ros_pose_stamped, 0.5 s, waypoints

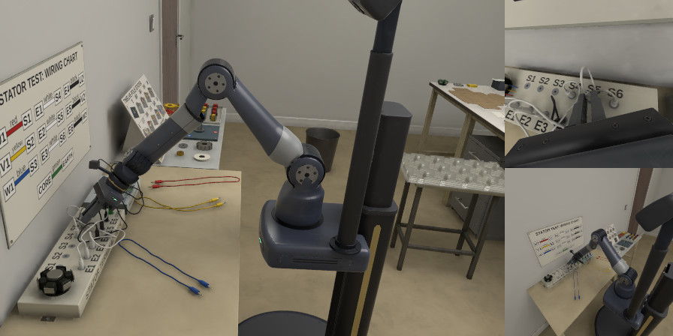R 691 81 75, 63 32 -71, 45 -89 0, 10. Base. Camera 274 1225 794, -4 -91 -42, -100 2 7
pose: {position: {x: 0.6909, y: 0.0810, z: 0.0749}, orientation: {x: -0.899, y: -0.212, z: -0.373, w: 0.088}}
gripper: {position: 0.0105}
base: {forward: 0.0000, left: 0.0000, turn_left: 0.000}

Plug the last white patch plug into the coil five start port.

pose: {position: {x: 0.6905, y: 0.0814, z: 0.0699}, orientation: {x: -0.899, y: -0.212, z: -0.373, w: 0.089}}
gripper: {position: 0.0005}
base: {forward: 0.0001, left: 0.0001, turn_left: 0.000}
